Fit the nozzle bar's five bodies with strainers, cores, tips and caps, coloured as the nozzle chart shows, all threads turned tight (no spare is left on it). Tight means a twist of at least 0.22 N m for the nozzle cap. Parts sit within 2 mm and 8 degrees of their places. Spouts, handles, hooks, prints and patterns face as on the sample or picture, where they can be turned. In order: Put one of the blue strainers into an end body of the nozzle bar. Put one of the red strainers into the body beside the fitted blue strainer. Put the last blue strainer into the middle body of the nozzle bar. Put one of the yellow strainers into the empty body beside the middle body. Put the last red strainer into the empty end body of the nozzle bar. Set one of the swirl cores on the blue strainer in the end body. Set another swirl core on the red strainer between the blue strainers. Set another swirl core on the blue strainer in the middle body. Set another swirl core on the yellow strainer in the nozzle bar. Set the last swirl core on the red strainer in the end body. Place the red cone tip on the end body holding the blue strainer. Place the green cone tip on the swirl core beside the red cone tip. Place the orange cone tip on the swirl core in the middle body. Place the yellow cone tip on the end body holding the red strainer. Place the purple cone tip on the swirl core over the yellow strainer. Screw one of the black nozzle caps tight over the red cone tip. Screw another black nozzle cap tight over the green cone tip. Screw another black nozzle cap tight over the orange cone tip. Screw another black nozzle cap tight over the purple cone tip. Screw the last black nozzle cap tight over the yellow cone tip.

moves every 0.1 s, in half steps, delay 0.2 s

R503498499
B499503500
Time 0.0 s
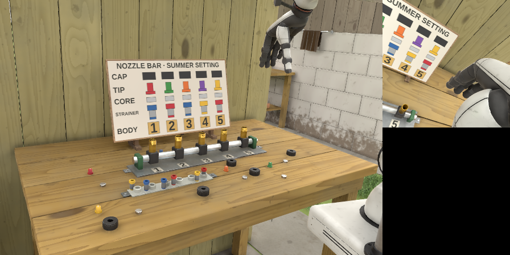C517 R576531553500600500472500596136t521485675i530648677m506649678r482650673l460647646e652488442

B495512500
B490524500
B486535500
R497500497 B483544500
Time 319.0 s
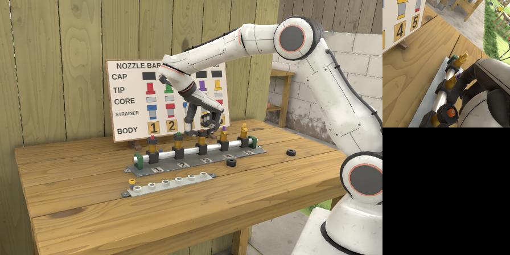C517 R515598544503600501581497558021t523537654i524596656m509562595r486558584l469559576e566505461

R504498502501408503500m500501504r500499507
R504498502501410503500
R502496501501418503500m500500502r500500502l501500502
R503496499501428503500
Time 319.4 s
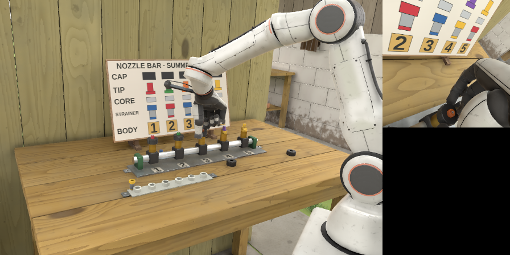C517 R515598545502600502525498597021t523537654i524597656m509562604r486557592l469555583e582494450

R503496499501436503500
R502496501501446503500
R503496503500454504500
R504498502500460504500
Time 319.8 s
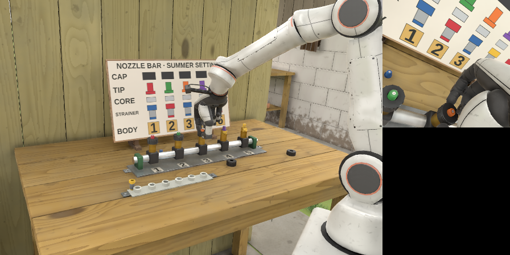C517 R515598545501600502472498596021t523537654i524597656m509561606r486557594l470555584e593490445

R504498502501466503500
R502498501499468502500
R502498501499470502500
R502496501499470502500
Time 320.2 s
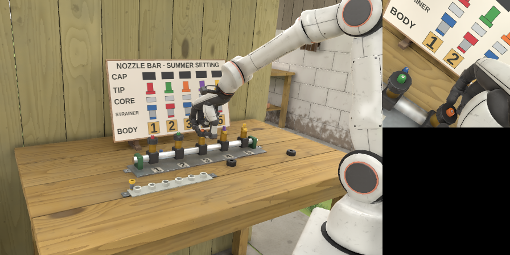C517 R515598545499600503445497584021t523537654i524597656m509561606r486557594l470555584e596490445

R502498501499470502500
R500498500499468502500
R500498500497464501500
R500498500497460501500
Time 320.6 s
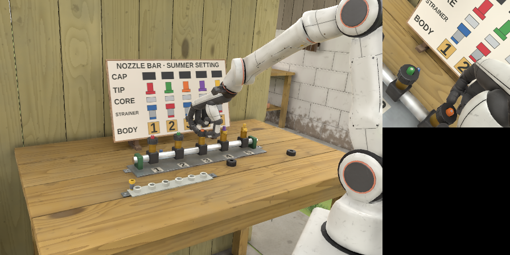C517 R515598545499600502427497569021t523537654i524597656m509561606r486557594l470555584e596490447

R500500500499454502500
R500498500499448502500
R500498500497444501500
R500500500497434501500
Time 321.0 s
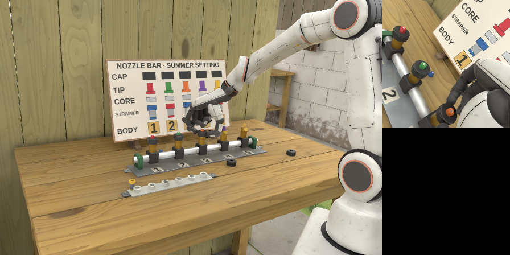C517 R515598545498600502407498537021t523537654i524597656m509561606r486557594l470555584e595492454

R498500499497422501500
R498500499497414501500
R500500500496410500500
R500500500496410498500t501505500i500496500
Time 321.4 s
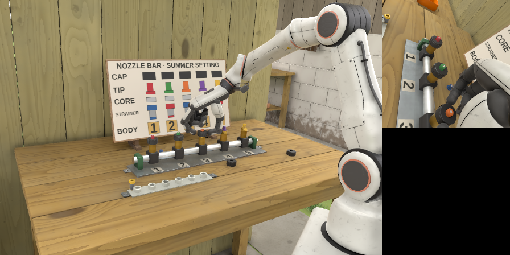C517 R514598545497600501402498480021t523537654i524597656m509561606r486557594l470555584e589499468

R501500498496412498500i500495500
R502500496495420496500
R502502496495450496500t500498500i501495500
R499502497497488497500t499499499i500498499m500500499
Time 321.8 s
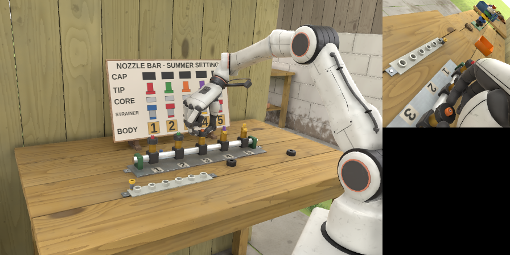C517 R514598545497600499435498424016t524540654i524593657m509561606r486557594l470555584e580513484

R503500497497534497500t500503499i501496498m500500496r500500497l500501497
R504498500499568497500t501508498i501494497m500499495r500500496l501500496
R506496501500584500500m500500495r500500496l501501496
R504496500501592503500t501508498i501493498m500500495r500500496l501501496
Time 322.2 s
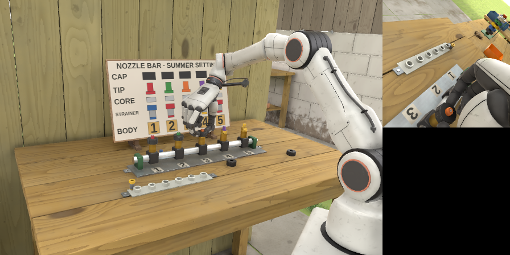C517 R514598545499600498427498431016t524539654i525591656m509562603r486557592l470556583e580513484

R505496498501592503500m500500495r500500496
R506496496502590501500i501493498m500500496r500500496l500501497
R503498497504588502500m500500496r500501496l500501497
R504498495504578502500m500500496r500501496l500501497
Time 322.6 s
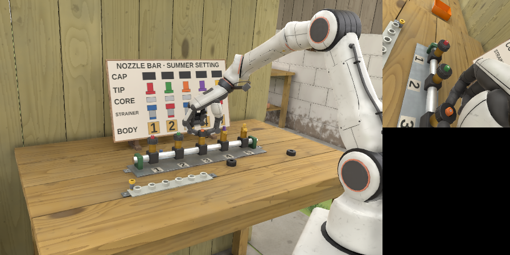C517 R515598546498600498400498492014t524541654i525591656m509561597r486557587l470557578e589500469

R504498495504568500500t502508497m500500496r499501496l500501497
R502498496503556499500
R502498496503548499500m500501497r499501497l500501497
R502498496503542499500
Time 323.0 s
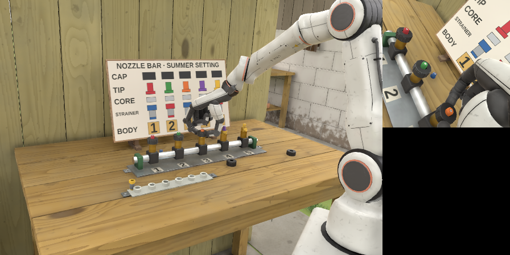C517 R515598546498600500411498546014t523541654i525590656m509561592r486558582l470558574e595492454

R502498496503538499500
R502498496503534499500m500502499r500502499
R502498496503532499500
R499498497503532499500
